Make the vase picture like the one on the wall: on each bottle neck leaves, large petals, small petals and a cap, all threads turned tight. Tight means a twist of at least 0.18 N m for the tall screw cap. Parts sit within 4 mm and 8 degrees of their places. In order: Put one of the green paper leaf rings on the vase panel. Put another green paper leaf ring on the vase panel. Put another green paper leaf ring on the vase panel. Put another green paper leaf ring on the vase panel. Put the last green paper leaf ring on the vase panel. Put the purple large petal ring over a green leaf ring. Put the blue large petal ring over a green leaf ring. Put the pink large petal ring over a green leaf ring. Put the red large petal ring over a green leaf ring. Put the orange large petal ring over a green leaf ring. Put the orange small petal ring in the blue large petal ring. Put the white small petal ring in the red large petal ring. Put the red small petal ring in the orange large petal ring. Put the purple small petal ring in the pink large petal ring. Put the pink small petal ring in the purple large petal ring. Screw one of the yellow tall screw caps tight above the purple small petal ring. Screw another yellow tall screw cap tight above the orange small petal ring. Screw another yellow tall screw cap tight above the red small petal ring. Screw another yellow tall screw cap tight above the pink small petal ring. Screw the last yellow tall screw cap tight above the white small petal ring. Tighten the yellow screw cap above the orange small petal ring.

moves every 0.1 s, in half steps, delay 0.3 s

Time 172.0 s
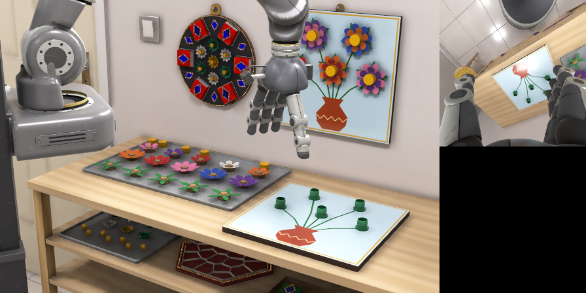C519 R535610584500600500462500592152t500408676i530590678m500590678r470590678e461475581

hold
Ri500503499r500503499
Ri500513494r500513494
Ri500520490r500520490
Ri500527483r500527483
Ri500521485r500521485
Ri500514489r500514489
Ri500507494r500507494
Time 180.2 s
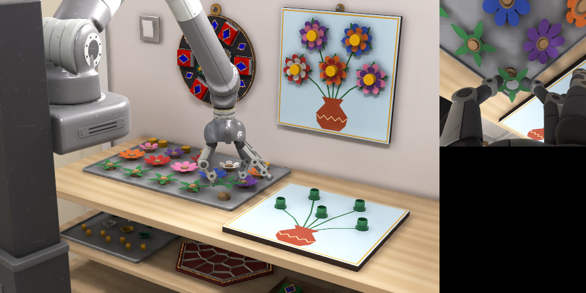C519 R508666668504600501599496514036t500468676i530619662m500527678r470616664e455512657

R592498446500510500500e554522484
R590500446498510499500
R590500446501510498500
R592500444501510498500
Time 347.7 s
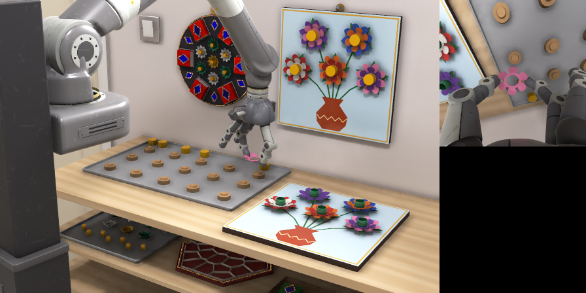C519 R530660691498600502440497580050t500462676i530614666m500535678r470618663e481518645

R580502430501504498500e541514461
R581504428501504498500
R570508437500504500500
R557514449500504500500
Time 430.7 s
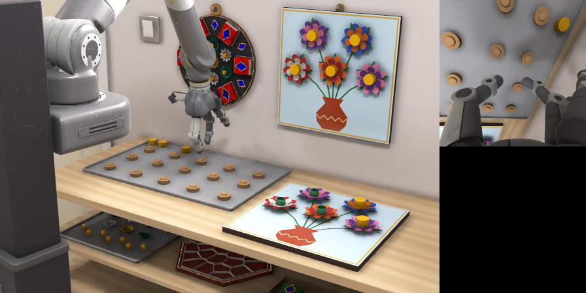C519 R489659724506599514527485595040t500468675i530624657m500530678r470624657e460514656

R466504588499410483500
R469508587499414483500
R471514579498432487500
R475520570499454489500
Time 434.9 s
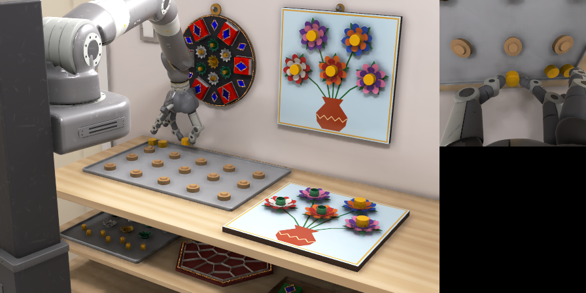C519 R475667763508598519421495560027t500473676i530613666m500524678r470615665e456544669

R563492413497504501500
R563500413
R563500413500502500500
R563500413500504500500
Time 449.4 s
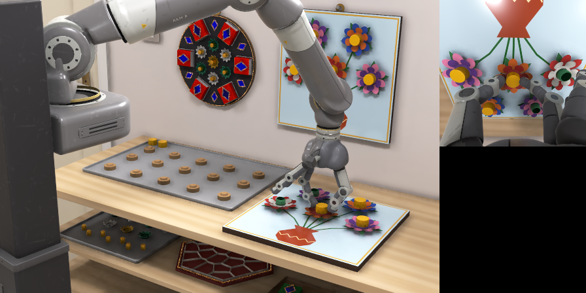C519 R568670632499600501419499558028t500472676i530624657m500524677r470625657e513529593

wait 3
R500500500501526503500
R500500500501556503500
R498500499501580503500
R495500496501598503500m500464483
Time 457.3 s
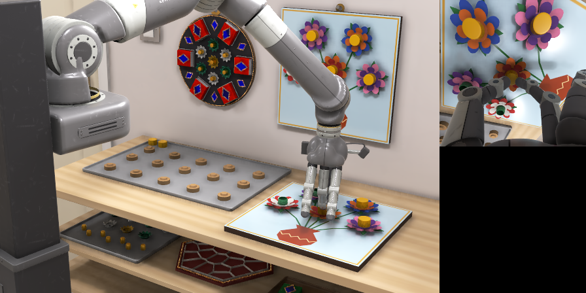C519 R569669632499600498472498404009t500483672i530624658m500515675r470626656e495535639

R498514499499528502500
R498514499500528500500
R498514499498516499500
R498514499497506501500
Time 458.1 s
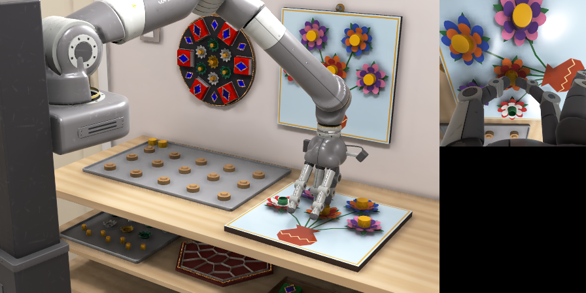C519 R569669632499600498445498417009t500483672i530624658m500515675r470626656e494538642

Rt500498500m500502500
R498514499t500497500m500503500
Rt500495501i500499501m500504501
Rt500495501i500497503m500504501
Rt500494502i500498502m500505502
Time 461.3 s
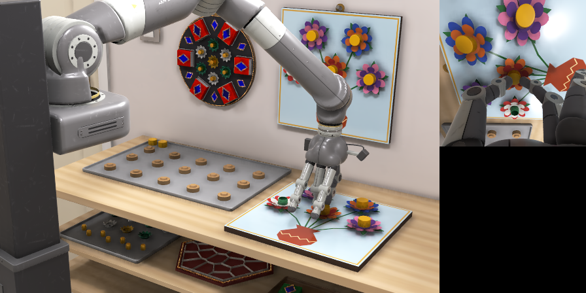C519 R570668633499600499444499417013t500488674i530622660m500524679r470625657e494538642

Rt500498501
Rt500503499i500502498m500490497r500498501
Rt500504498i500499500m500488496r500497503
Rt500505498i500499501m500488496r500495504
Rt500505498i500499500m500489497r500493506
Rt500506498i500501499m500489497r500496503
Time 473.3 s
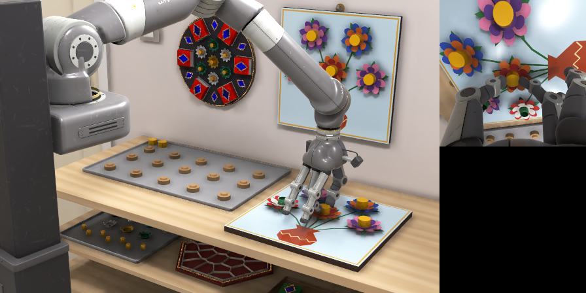C519 R569670632501600502423502436023t500476675i530606670m500522678r470608670e493539643

R500504500500528500500i500496502r500498501
R498504499500526500500i500497501r500498501
R497504501500516500500
Rr500498501
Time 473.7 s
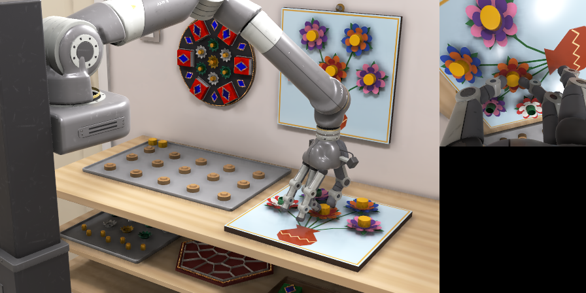C519 R569670632501600501412502452023t500476675i530597675m500522678r470604673e492540645

R500504500
hold
Rt500519493m500466484r500498501
R501512504499502502500t500504498m500487495r500499500
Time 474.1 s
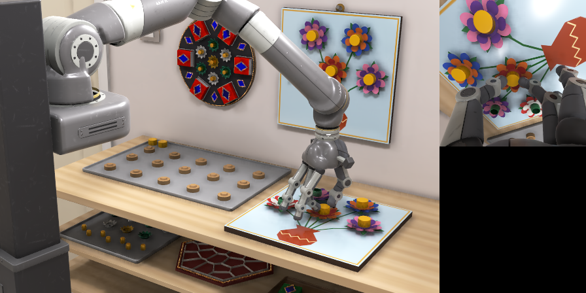C519 R569670632502600501409502460021t500477674i530595676m500522678r470602674e491541646

Rt500495502m500505502r500501500
R501506503t500493502m500507502
R499494502t500492502m500508502r500501500
R499480504t500491502m500508502
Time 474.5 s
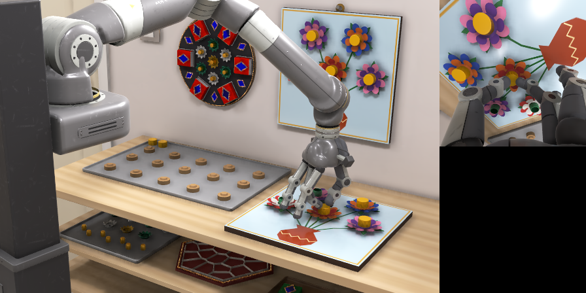C519 R569669632501600501408502461010t500483672i530595676m500516675r470600674e491540646

R494462506t500490502i500509496m500508501r500506496
R478458520502486501500t500492501i500519490m500507500r500514490
R461466542502462501500t500493501i500520488m500505500r500515490
R445480558502438501500i500516489r500513491
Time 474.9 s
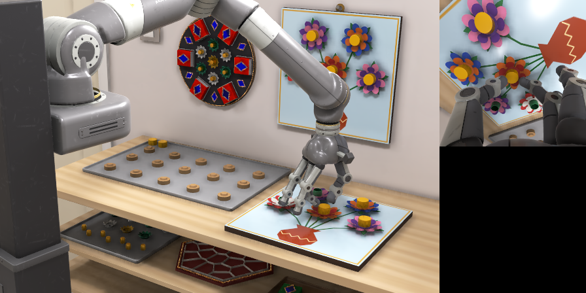C519 R569666633501600501408501461025t500476674i530595676m500524678r470602674e490539646

R433492568504414499500t500497501i500512491r500510492
R429498573507400498500i500508493r500506494
R428500575507396498500i500505496r500505496
R428500575507398498500i500502498r500505496
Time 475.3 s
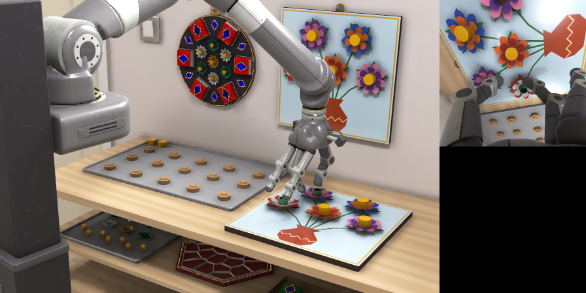C519 R559659643501600503428502430038t500469675i530617663m500530678r470619662e484529648

R428500575508398496500i500504496
R430498576508396494500i500503497r500503497
R430500576509398492500i500503497
R430500576509398491500
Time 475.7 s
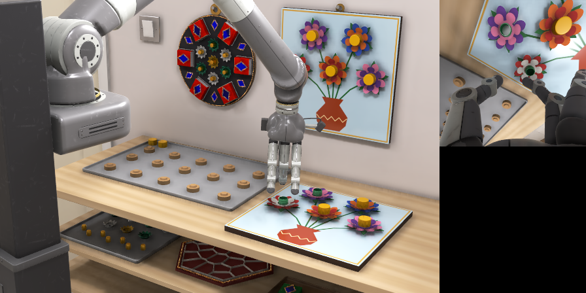C519 R543659660498600508501508400040t500467676i530623659m500530678r470623659e479518646

R430500576509398491500
R434498579512398489500
R434500579513398487500
R434500579511400485500
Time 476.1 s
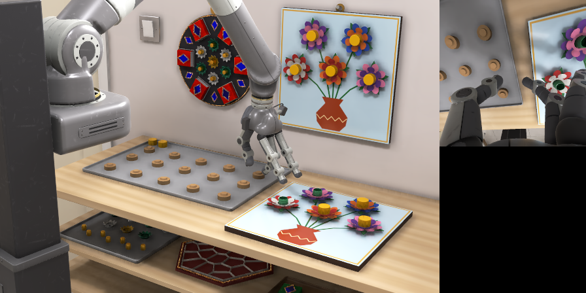C519 R527659677497599512573511433040t500467676i530622659m500530678r470625657e476512644

R434500579511402485500
R433500581512402483500
R437500580512402483500
R437500582513402481500
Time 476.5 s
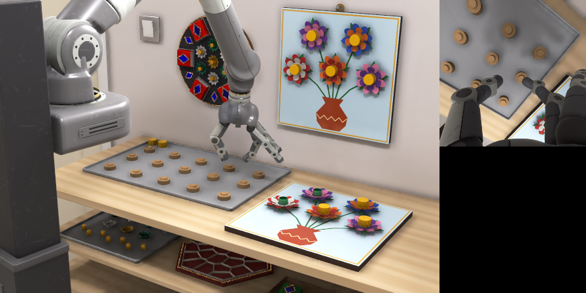C519 R512659696496598518600503506040t500467676i530622659m500530678r470625657e476510642

R437502582515402480500
R439500583516402478500
R441500582515402475500
R439500583515402475500
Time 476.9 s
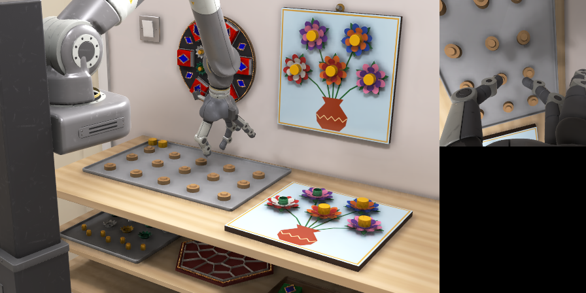C519 R497660714494597523566487574040t500467676i530622659m500530678r470625657e476513645

R438500585517400474500
R440500585518398472500
R442500584518398470500
R442500586519400468500
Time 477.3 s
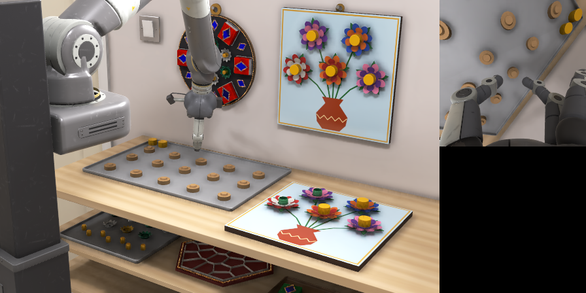C519 R484659733492596528492471595040t500467676i530622659m500530678r470625657e475518649

R442500586519400468500
R442502586520402466500
R444504585520406465500
R448508580518420470500
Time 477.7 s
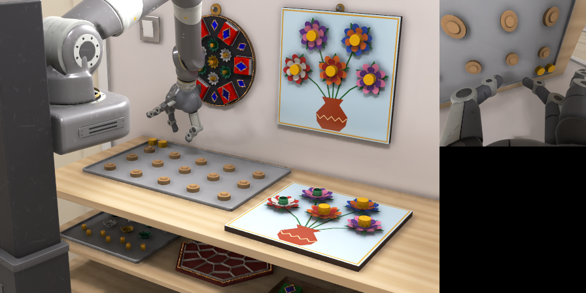C519 R470659753489594534421472554040t500467676i530622659m500530678r470625657e475528654

R456516570514444477500
R466524552509468486500
R476530534504486495500
R487528519
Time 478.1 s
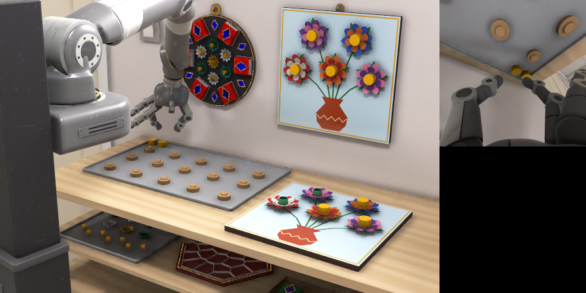C519 R458661771487592538401491489040t500467676i530622659m500530678r470625657e472542661

R495522509502502501500
R499514502
hold
hold
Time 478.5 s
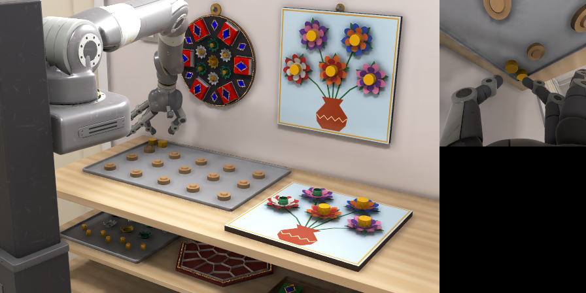C519 R454667778487591539402495479040t500467676i530622659m500530678r470625657e466553666

hold
hold
R500510500
R502520501
R502526501
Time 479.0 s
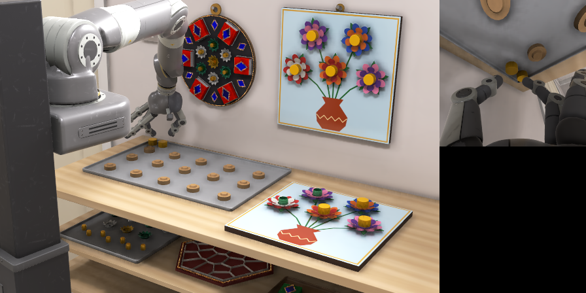C519 R453668778487591539402495479040t500467676i530622659m500530678r470625657e466554666

R500528500
R500522500
R500516500
R500508500
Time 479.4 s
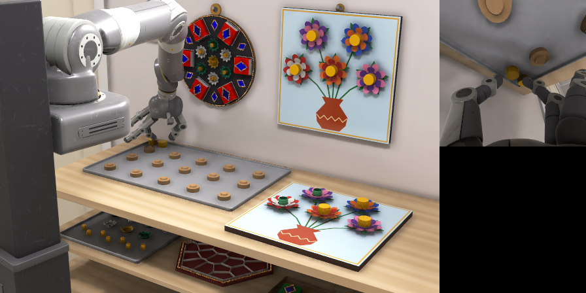C519 R454673778487591539402495479040t500467676i530622659m500530678r470625657e465558667

hold
hold
hold
Rt500505500i500503497m500496500
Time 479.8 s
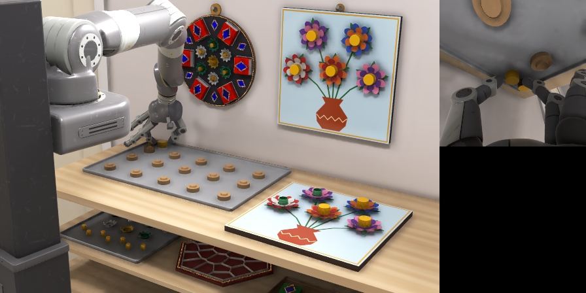C519 R454676778488591539402496479039t500468676i530622659m500530678r470625657e465561667

hold
Rm500496500
Rt500505500i500503497m500496500
Rt500504500m500496500
Rt500505500m500496500
Rt500501499i500503498m500497499r500498502
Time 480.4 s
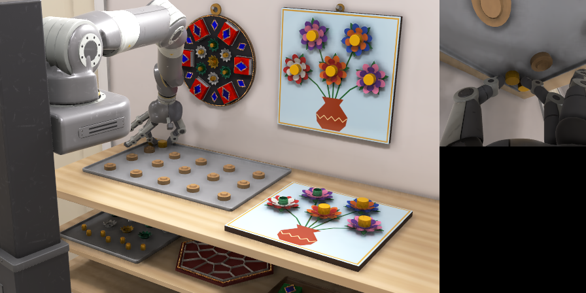C519 R454676778488591539402495479031t500472676i530621660m500526678r470625657e465561667

Rt500501499i500500499m500496498r500493506
R500496500t500503499i500498502m500494498r500493506
R500490500i500494505m500495499r500493506
R503478499i500492506r500494504
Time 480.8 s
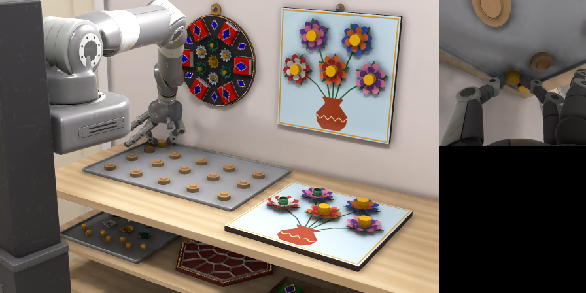C519 R454676778487591539402495479028t500474676i530622660m500525678r470624658e465561667

R503464499i500497503r500496503
R507450492500502500500
R517440480500504500500r500497502
R535440463500508500500
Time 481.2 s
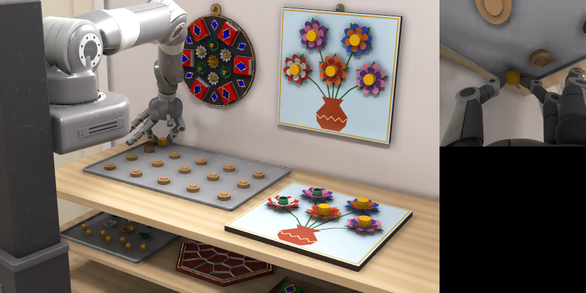C519 R454672778488591540402496480027t500474676i530612667m500525678r470615665e465559667

R557450443497510501500
R570468430497510501500
R576486424499510502500
R577498422500512500500
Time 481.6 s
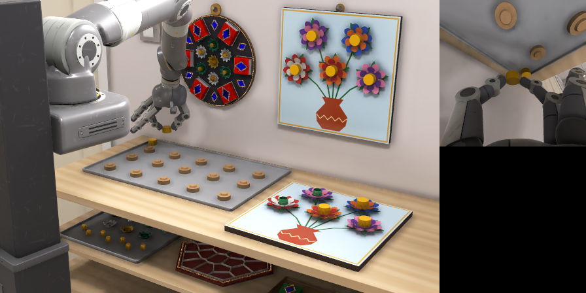C519 R460660772490591540401496484027t500474676i530615665m500525678r470612667e470545663

R577502422500512500500
R574500424497512501500
R576500424497512501500
R577500422500510500500
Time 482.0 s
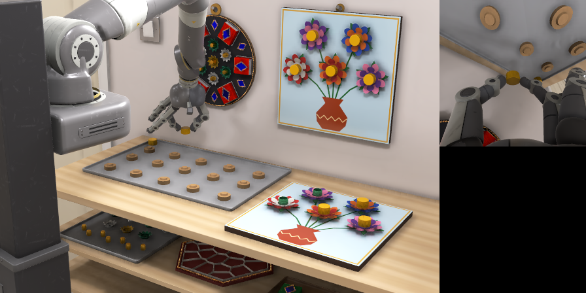C519 R477657755493591541400496493027t500474676i530615665m500525678r470611667e480532652

R577500422500510500500
R576500424498512499500
R576500424498512499500
R576500424500512500500
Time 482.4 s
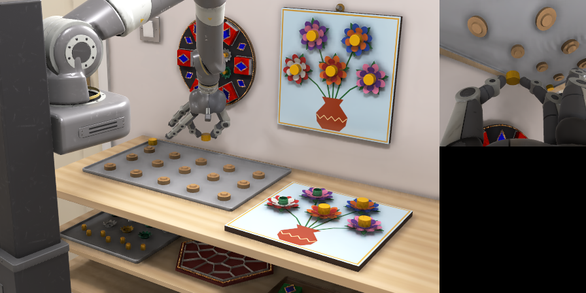C519 R494657738496591542400495502027t500474676i530615665m500525678r470611667e489525641

R576500424500512500500
R576500424500512500500
R574500424500512500500
R575500422499512502500
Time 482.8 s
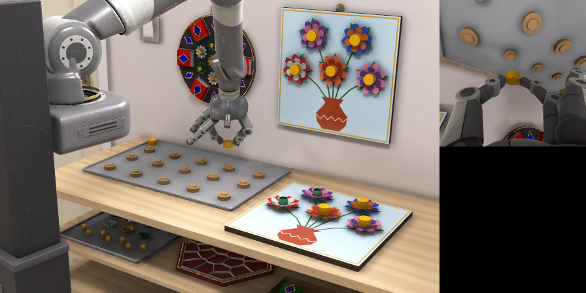C519 R511657721501591541401495511027t500474676i530615665m500525678r470611667e497521628

R577500422498510499500
R577502422498510499500
R576500424500512500500
R576500424500512500500
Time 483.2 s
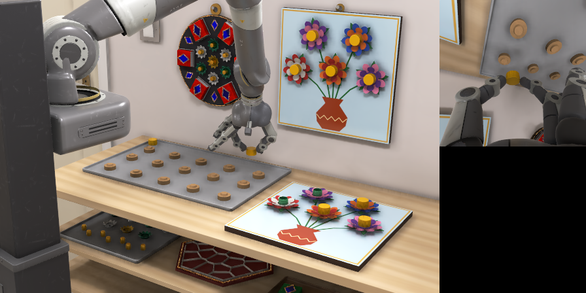C519 R528657703504591541402495520027t500474676i530615665m500525678r470611667e504521614

R577500422500512500500
R576500424500512500500
R576500424500512500500
R570504429500512500500
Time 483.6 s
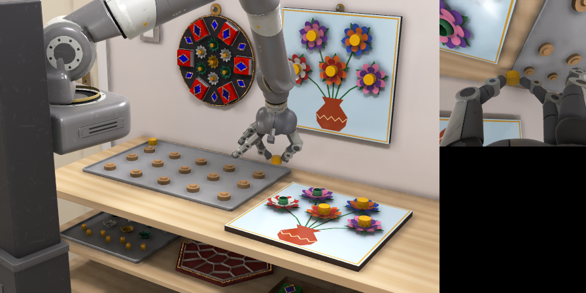C519 R545657686508591540404495529027t500474676i530615665m500525678r470611667e510522599

R563506439500512500500
R550510451500512500500
R535514463500512500500
R523516476501510498500
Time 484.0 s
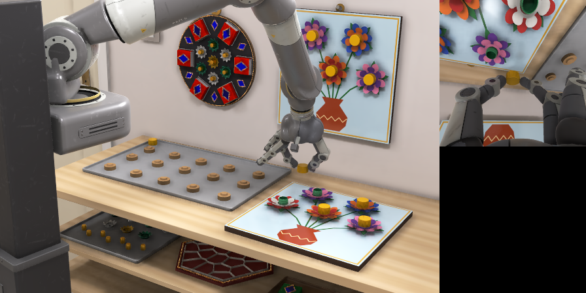C519 R562658670511591540407495537027t500474676i530615665m500525678r470611667e513526585

R513516487499508497500
R506512496498506499500
R501506498500502500500
R498502499
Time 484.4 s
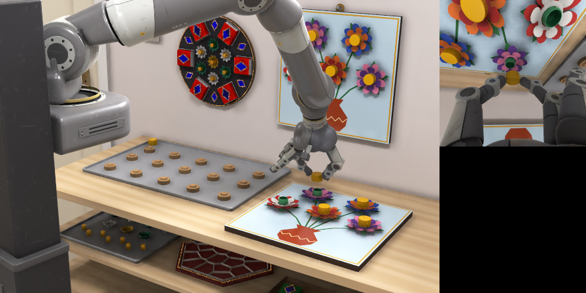C519 R569661662514591539411495545027t500474676i530615665m500525678r470611667e515529580

hold
hold
R500506500
R501510498
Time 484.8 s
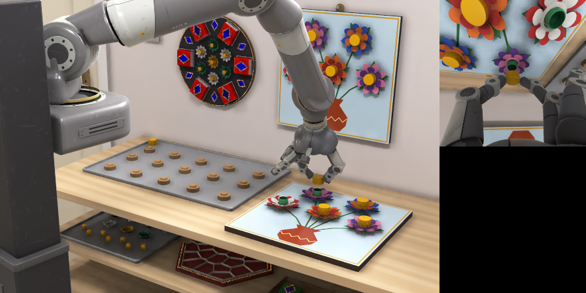C519 R569662662515591539411495546027t500474676i530615665m500525678r470611667e515530580

R499512496
R499512496
R501514498
R500512500
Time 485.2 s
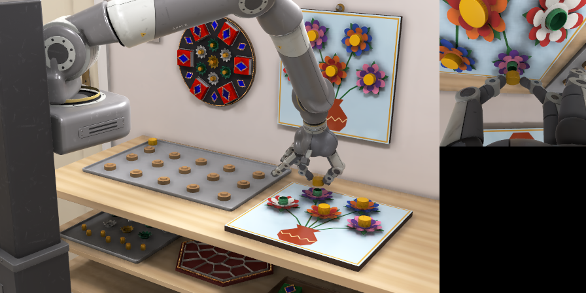C519 R569664662515591538411495546027t500474676i530615665m500525678r470611667e515530581

R500508500
R500504500
R500504500
hold
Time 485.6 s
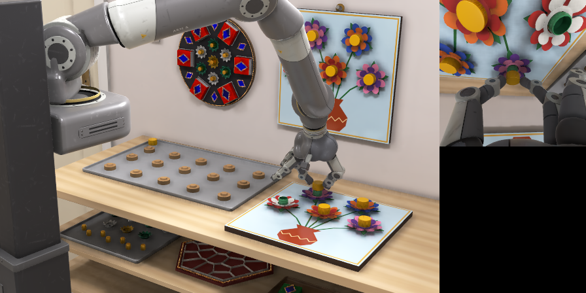C519 R569666661515591538411495546027t500474676i530615665m500525678r470611667e516532581

R500502500
R500504500
R500506500
R500508500
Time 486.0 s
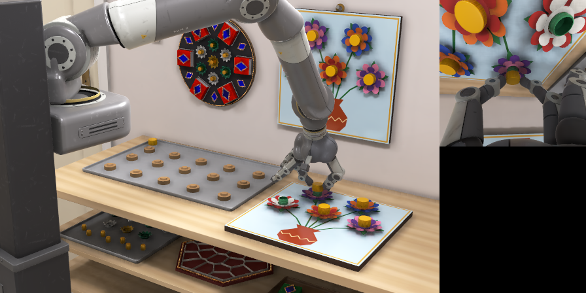C519 R569667661515591538411495546027t500474676i530615665m500525678r470611667e516533581

R500510500
R500510500
R500506500497502503500
R499502502492506504500
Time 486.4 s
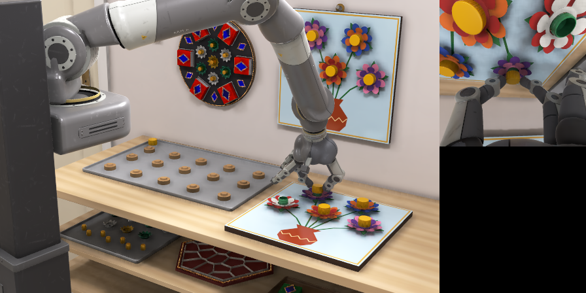C519 R569669661515591538411495546027t500474676i530615665m500525678r470611667e516534581

R499500502492508504500
R501500504492506506500
R501500503492506506500
R499500502490508505500
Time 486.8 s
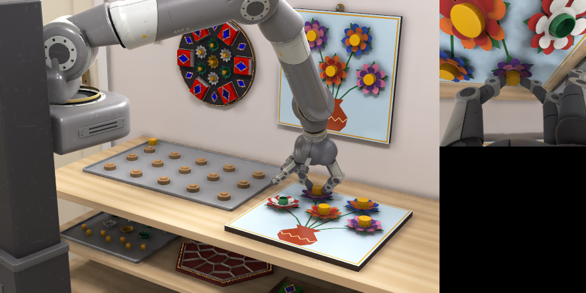C519 R569670661515593535413495549027t500474676i530615665m500525678r470611667e516534584

R501500504484512509500
R503500505480516515500
R503500505478518516500
R501500504480518516500
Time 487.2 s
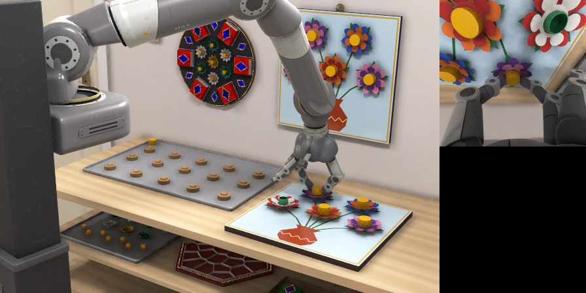C519 R569669661512595527416495554027t500474676i530615665m500524678r470611667e515533590

R501500504485514512500
R501500503489510507500
R499500502492508506500
R500500500494506506500
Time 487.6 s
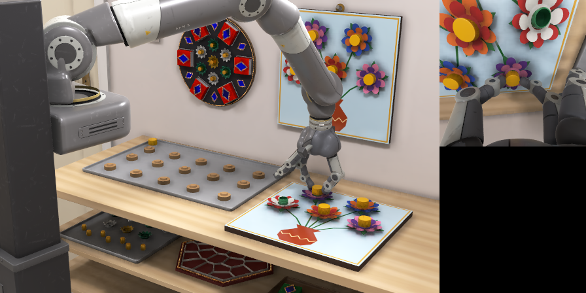C519 R570669662503599512425494566027t500474676i530615665m500524678r470611667e514535601

R502500501494506506500
R501500503494510506500
R499500502496534505500
R499500502497562501500
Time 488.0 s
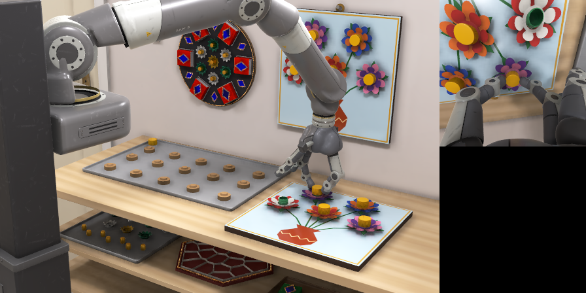C519 R570669662499600506429495570027t500474676i530615665m500524678r470611667e514538605

R500500500498582499500
R500500500500594500500
R499500502500600500500
R499500502500600500500
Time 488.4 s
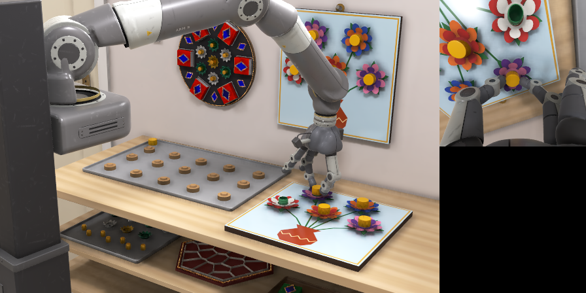C519 R570669662498600504457495590027t500474676i530615665m500524678r470611667e513539609

R499500502500598500500
R499500502500598500500
R499500502500600500500
R499500502500600500500
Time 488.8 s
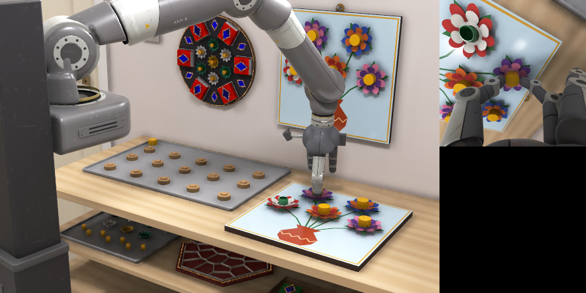C519 R570670662501600505532495595027t500473676i530615665m500524678r470611667e510535615

R501500503498600499500
R501500503498600499500
R501500503500598500500
R502500501500598500500
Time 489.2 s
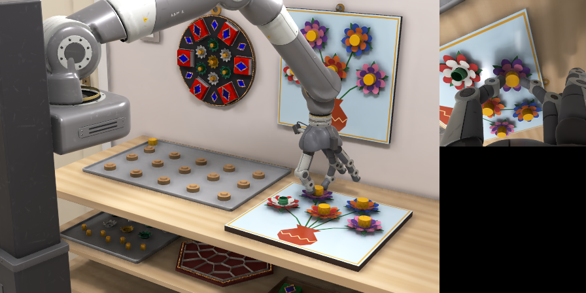C519 R570670662504600502589496545027t500473676i530615665m500523678r470611667e505533622

R502500501500600500500
R502500501500600500500
R502500501500598500500
R502500501500598500500
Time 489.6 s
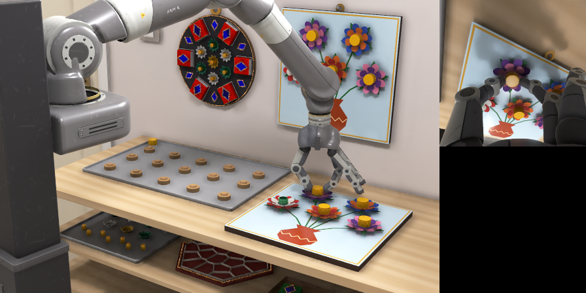C519 R570670662503600499595496469027t500473676i530615665m500523678r470611667e501535631

R502500501500600500500
R502500501498600499500
R500502500498600499500
R501502498500600500500
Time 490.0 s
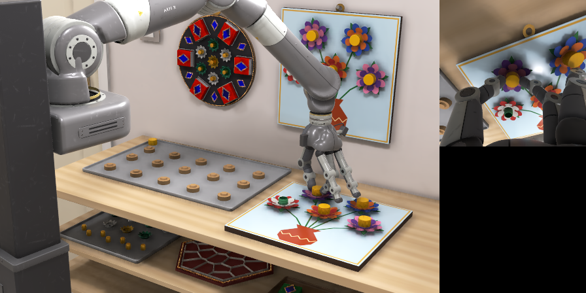C519 R570670662501600497546497411027t500473676i530615665m500524678r470611667e496538639

R500500500500598500500
R500500500500598500500
R500502500501600498500
R500500500500600500500
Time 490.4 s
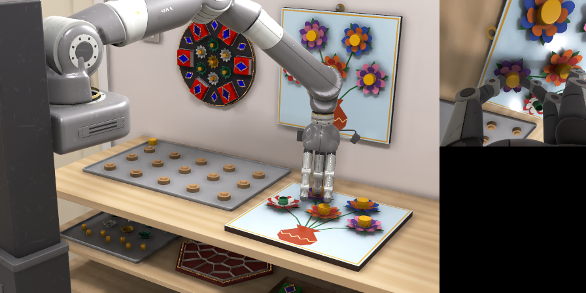C519 R570670662499600496470496405027t500474676i530615665m500524678r470611667e493543644

R498500499500598500500
R500502500500594500500
R499500502500578500500
R500500500500556500500
